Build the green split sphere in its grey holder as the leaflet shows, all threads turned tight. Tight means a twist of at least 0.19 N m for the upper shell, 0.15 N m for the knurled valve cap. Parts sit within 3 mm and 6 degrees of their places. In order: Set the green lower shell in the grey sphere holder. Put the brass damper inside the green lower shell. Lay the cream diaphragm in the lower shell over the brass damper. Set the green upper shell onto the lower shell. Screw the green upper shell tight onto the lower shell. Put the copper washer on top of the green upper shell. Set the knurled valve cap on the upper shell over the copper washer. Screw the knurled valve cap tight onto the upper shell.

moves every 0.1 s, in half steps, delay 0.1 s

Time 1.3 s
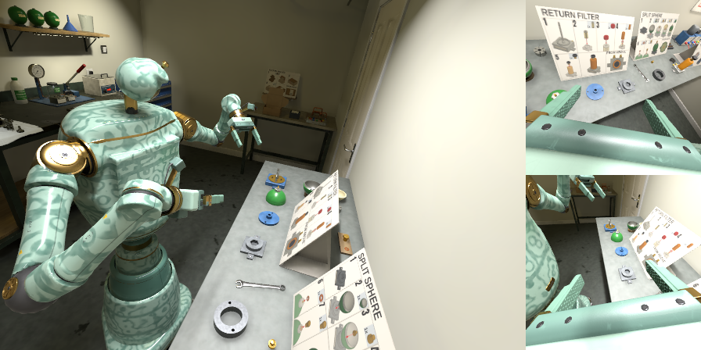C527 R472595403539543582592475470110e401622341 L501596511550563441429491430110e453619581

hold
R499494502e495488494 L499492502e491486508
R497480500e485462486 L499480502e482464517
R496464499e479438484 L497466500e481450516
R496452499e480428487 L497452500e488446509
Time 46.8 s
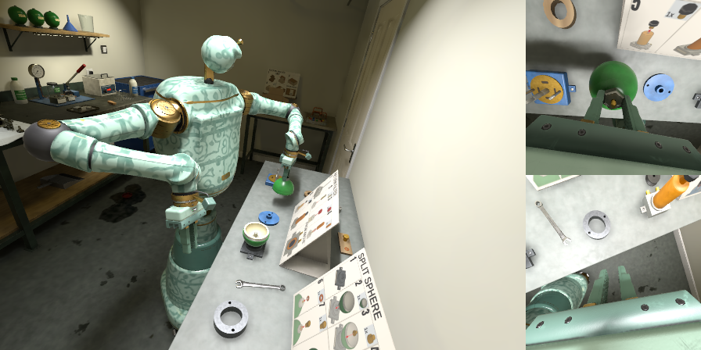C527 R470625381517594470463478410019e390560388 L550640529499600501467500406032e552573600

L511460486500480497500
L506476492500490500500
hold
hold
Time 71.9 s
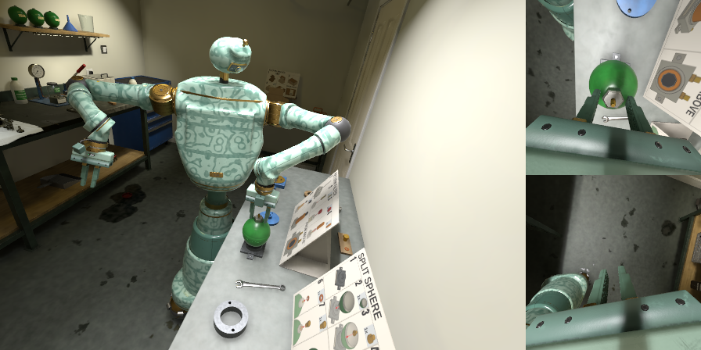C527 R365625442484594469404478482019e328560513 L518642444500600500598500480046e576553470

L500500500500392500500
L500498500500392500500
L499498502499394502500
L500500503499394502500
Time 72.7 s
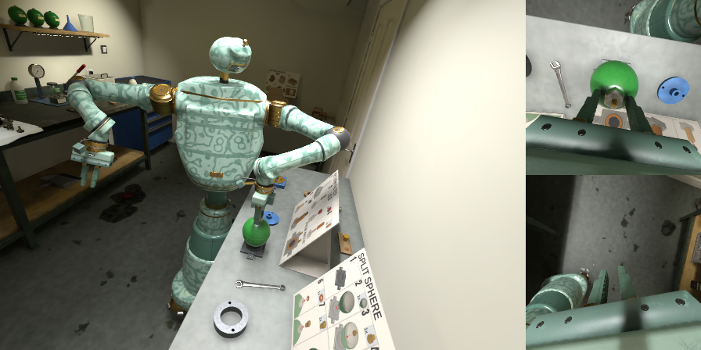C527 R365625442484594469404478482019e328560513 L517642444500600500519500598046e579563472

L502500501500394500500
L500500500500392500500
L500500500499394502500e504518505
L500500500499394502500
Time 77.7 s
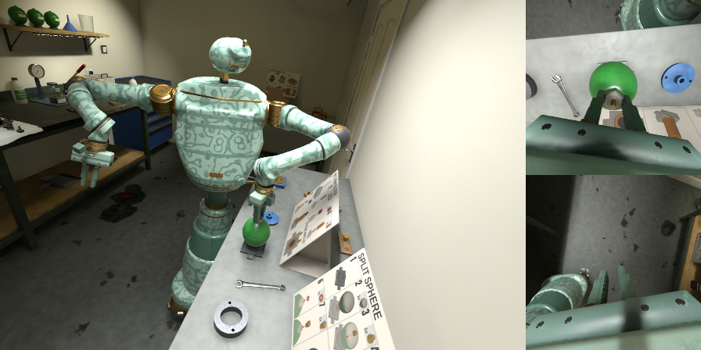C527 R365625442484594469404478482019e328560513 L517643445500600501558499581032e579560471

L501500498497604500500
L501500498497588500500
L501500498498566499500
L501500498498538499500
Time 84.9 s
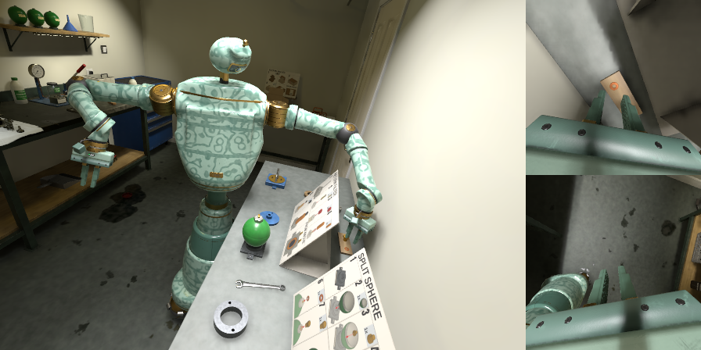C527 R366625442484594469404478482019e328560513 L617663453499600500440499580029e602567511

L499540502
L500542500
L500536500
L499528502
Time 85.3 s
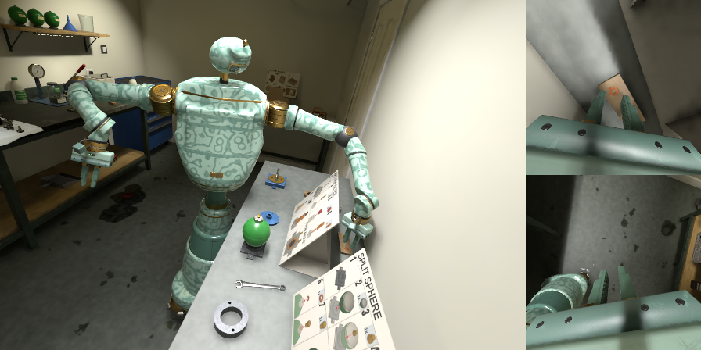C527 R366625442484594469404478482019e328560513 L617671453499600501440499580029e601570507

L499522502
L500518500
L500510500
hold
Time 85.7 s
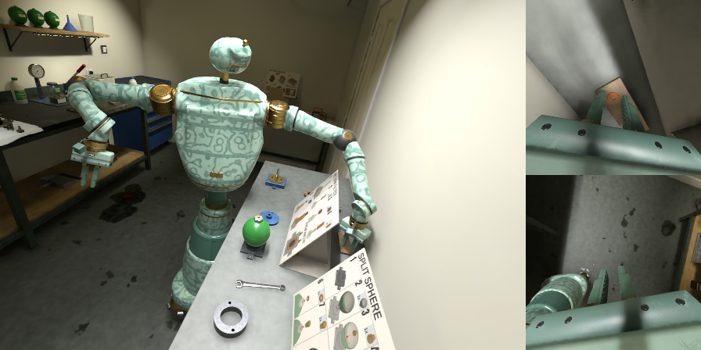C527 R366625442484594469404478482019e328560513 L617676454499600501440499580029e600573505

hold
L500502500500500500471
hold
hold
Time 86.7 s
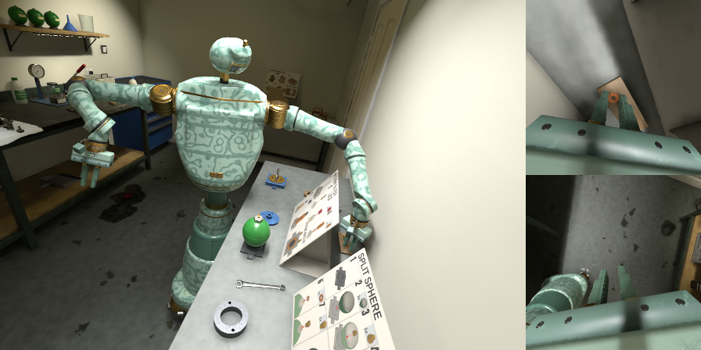C527 R366625441484594469404478482019e328560513 L617672453499600501440499580019e601571507

L499410502
L499410502
L500410500
L500410500
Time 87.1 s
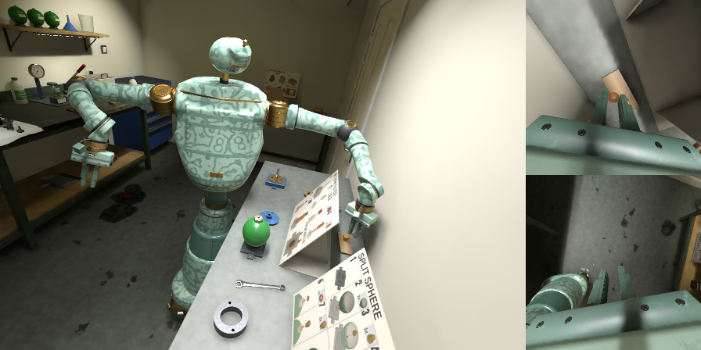C527 R366625442484594469404478482019e328560513 L617654453500600500440500580019e603565516

L500408500
L500408500
L500404500
L499398502
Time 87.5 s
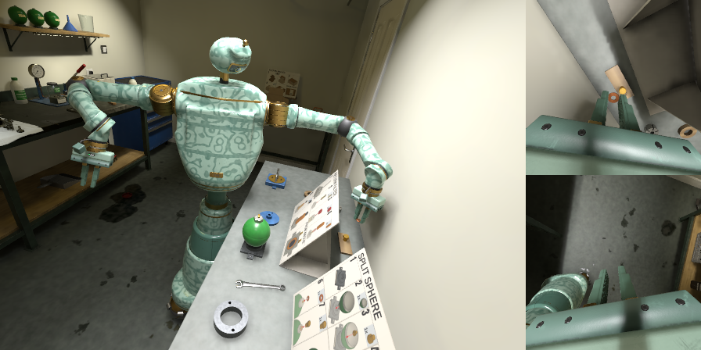C527 R366625442484594469404478482019e328560513 L617635453500600500440500580019e604562522

L496394499500498497500
L491394498495496494500
L478400493486496485500
L462412491480496477500
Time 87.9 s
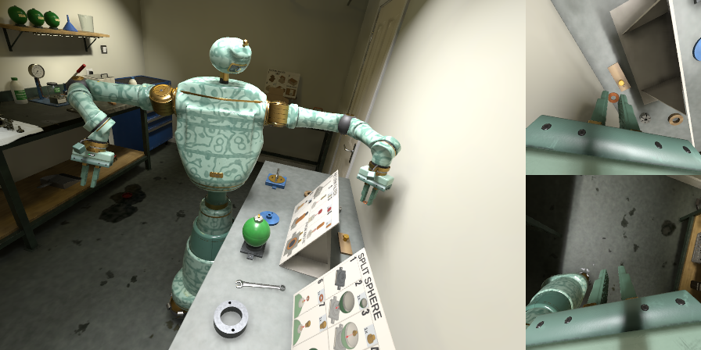C527 R366625442484594469404478482019e328560513 L616612453502600498439503579019e605561526

L438430489477496478500
L415452486476498482500
L401480486482498491500
L395500486488498499500
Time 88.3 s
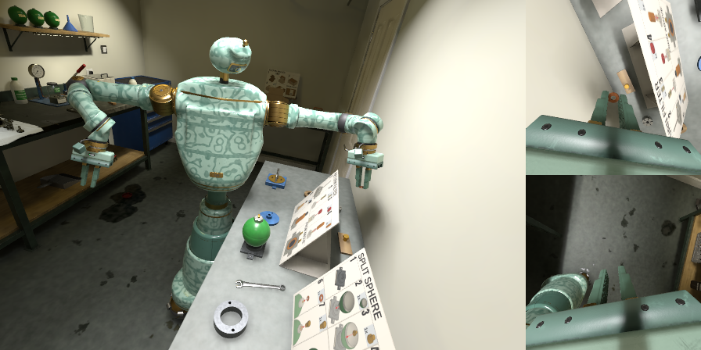C527 R365625442484594469404478482019e328560513 L604597450518597481439526575019e605561530

L392514487494500505500
L391524488494500508500
Re500502500 L393528490494500511500e497482460
L393530490496500512500e492478454
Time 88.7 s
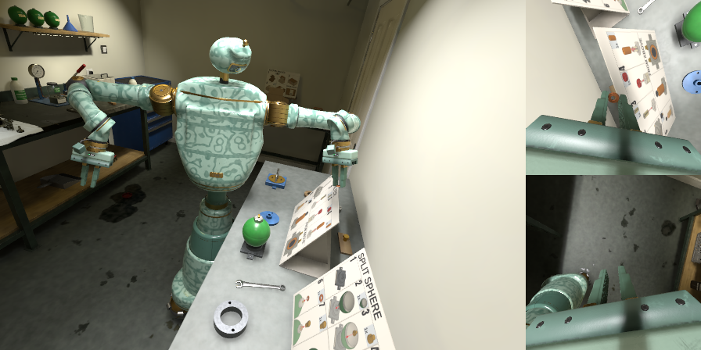C527 R366625442484594469404478482019e328560513 L581599448518595475438531572019e605559525

L394532488496500512500
L393538490497498510500
L396542489499498512500
L397544490500500513500
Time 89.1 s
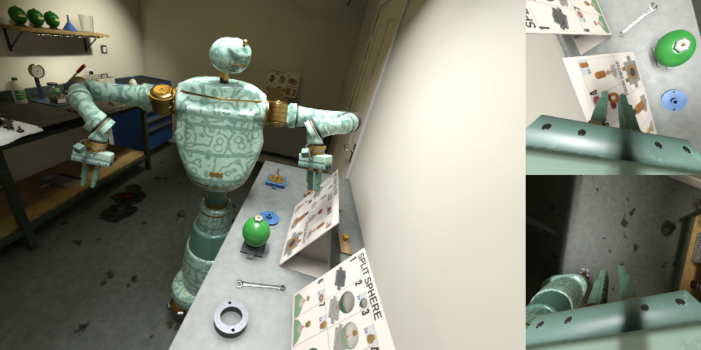C527 R365625442484594469404478482019e328561513 L559606446512595472435529571019e603555513

L398546493508500513500
L398548496515500514500e460496407
L398550496522498514500
L400552497524498511500
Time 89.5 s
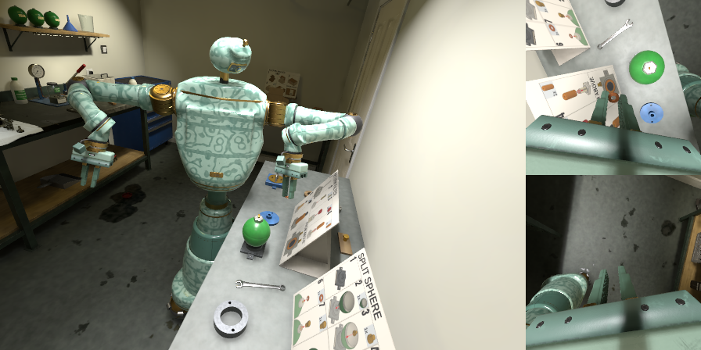C527 R366625442484594469404478482019e328561513 L538615444504597477433520571019e596554495

L413558500528498506500
L432560501526498502500
L459554502519498502500
L483542502512500501500
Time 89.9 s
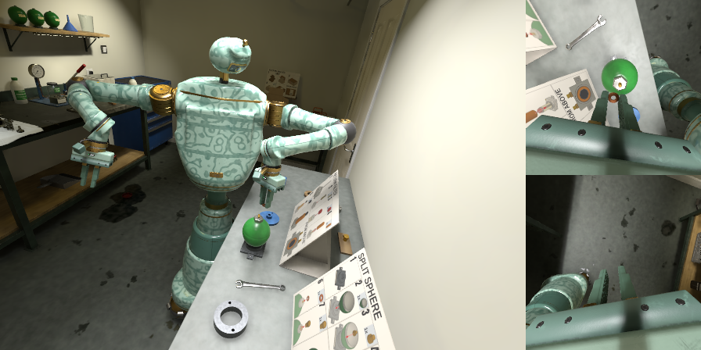C527 R365625442484594469404478482019e328561513 L520627444501600496431504572019e584558476

L498524503
hold
hold
hold
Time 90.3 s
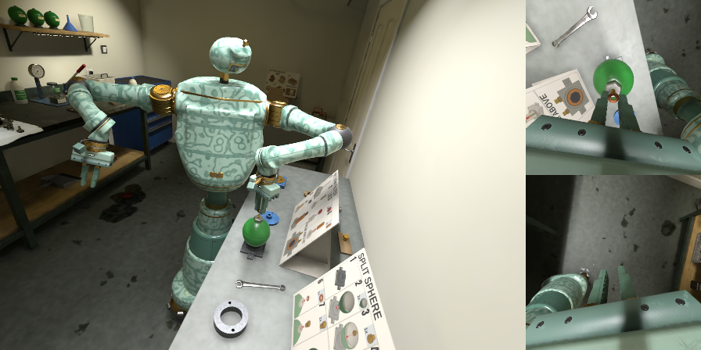C527 R366625442484594469404478482019e328561513 L518633445500600501431500572019e581561473

hold
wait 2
L500508500
L498518499
L500520500
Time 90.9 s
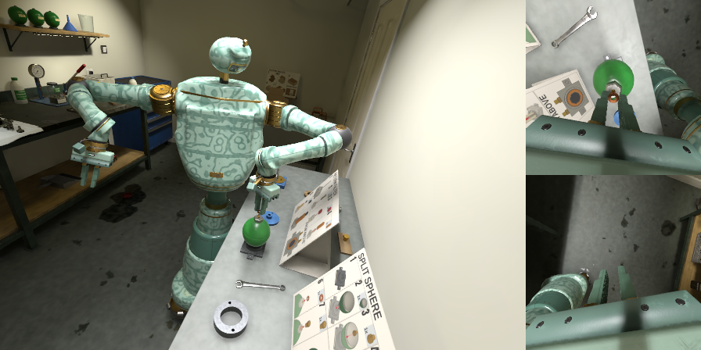C527 R365625442484594469404478482019e328561513 L517634444500600501431500572019e581561473

L500518500
L499512502
hold
L500500500
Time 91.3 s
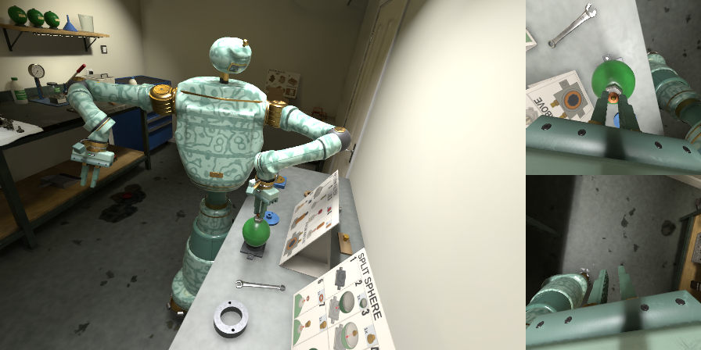C527 R366625442484594469404478482019e328561513 L517637444500600501431500572019e581563473

hold
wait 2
L500504500
L500510500
L500512500
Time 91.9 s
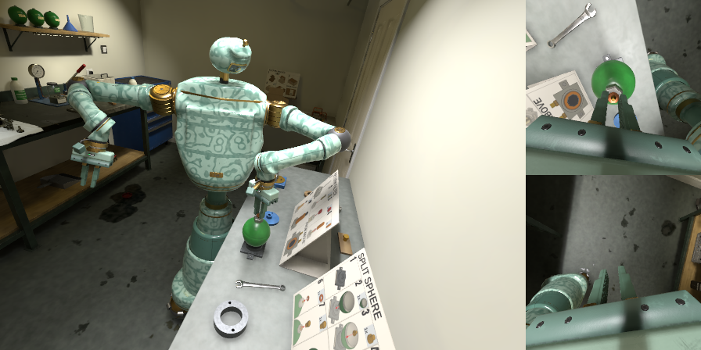C527 R365625442484594469404478482019e328561513 L517638444500600501431500572019e581563473

L500510500
L500506500
hold
hold
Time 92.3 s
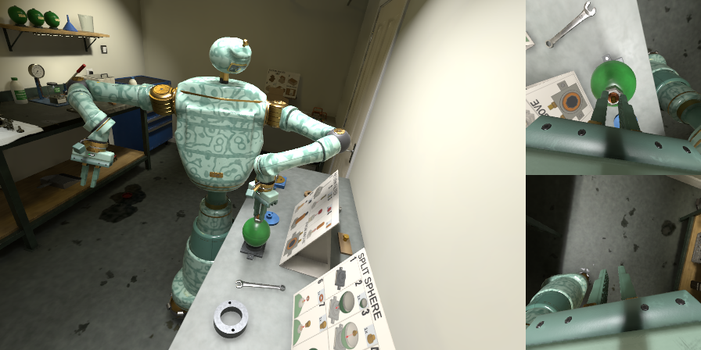C527 R365625442484594469404478482019e328561513 L517640444500600501431500572019e580565473

L500500500500500500510
L500500500500500500507
hold
hold
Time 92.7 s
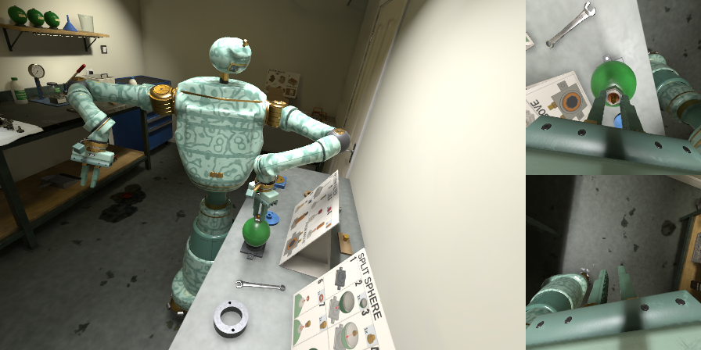C527 R365625442484594469404478482019e328561513 L517640444500600501431500572026e580565473

L500488500
L500470500
L512448501494500501500
L531432506484500501500
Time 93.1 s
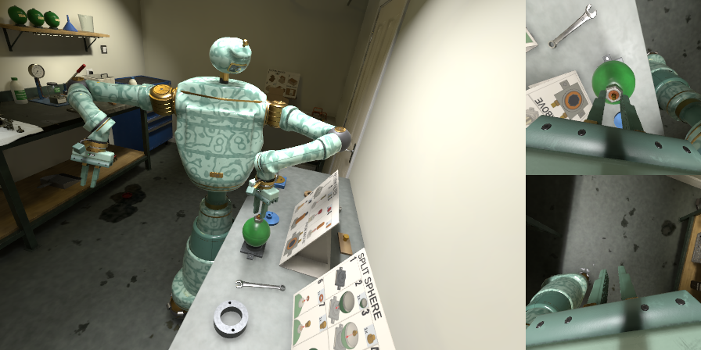C527 R365625441484594469404478482019e328561513 L518636444500600500431500572026e581563473

L557432510480500500500
L584442515478500496500
L598452516479500494500
L601456518482500491500
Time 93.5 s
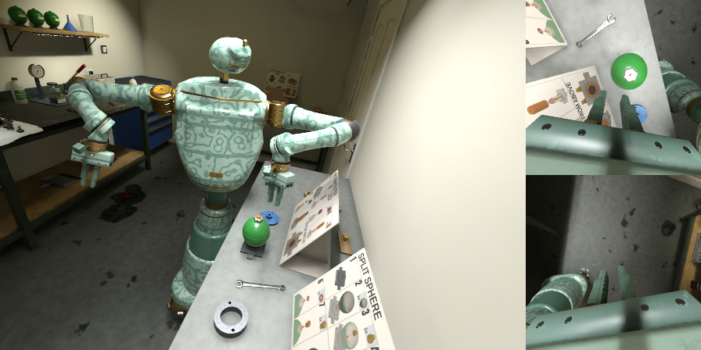C527 R366625442485594469404478482019e328561513 L531622446501599485431512571026e592557486

L603456520487500490510
L602456521494502488500
L600458523498500489500
L602460524503500490500
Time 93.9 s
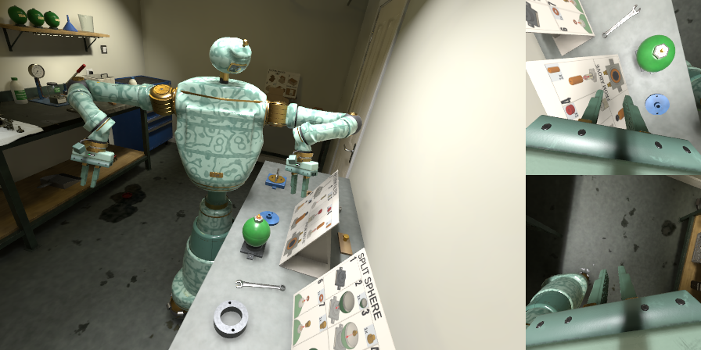C527 R365625442485594469404478482019e328561513 L553613450507597476433522571036e602556509

L605462524506500489500
L605464524504500491500
L605466524504500491500
L606468525506500492500
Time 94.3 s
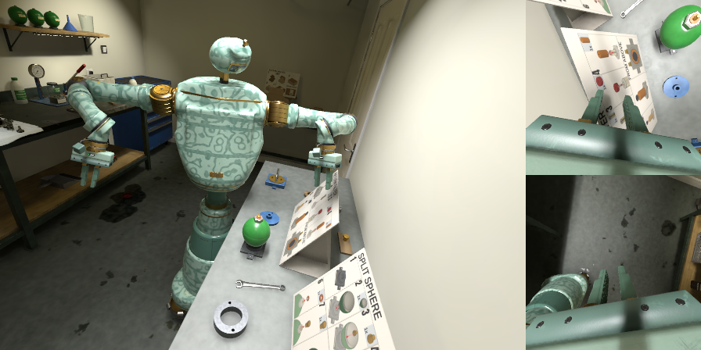C527 R365625442485594469404478482019e328561513 L575605455513597478434525571036e605560527

L606470525506498492500
L606472525506498492500
L608482526510500497500e494514525
L607496528515502504500e499508514
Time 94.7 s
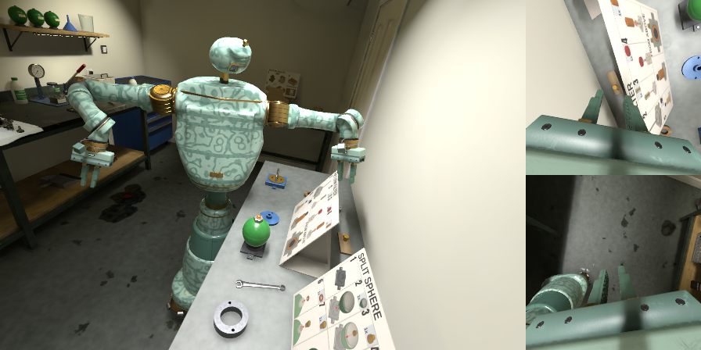C527 R365625442485594469404478482019e328561513 L597599460517597482435525572036e604564537

L598520526519502512500e499502504
L582550524521500518500e500500493
L558576519520500520500
L536592512515502516500
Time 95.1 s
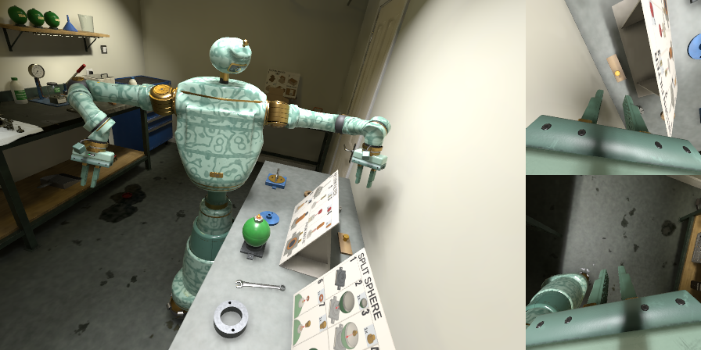C527 R366625442484594469404478482019e328561513 L616605466506600495434508575036e604565539

L518596506508502509500
L508596503
L502594501500500500500
L500592500
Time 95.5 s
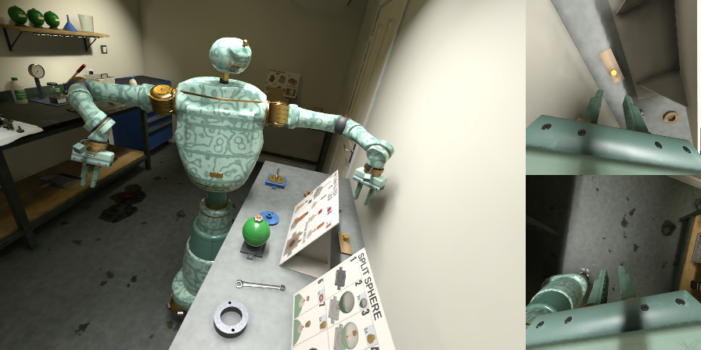C527 R366625442484594469404478482019e328561513 L619626467500600501434499575036e604565537

L500592500
L500592500
L500590500
L500590500
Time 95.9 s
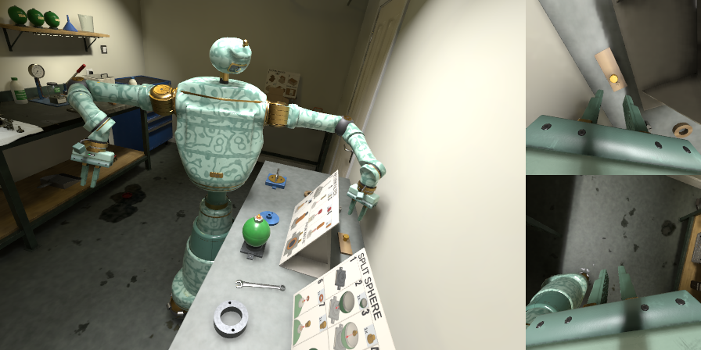C527 R366625442484594469404478482019e328561513 L619646467499600501434499575036e605565534

L500576500
L498558499
L498534499
L500514500
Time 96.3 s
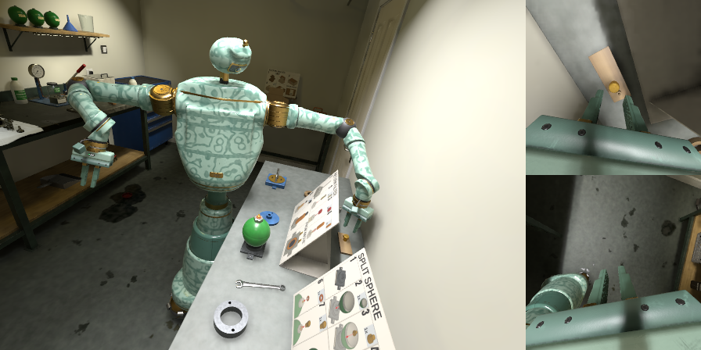C527 R366625442484594469404478482019e328561513 L619660467499600501434499575036e605565526

hold
hold
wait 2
L499516502
L498534503
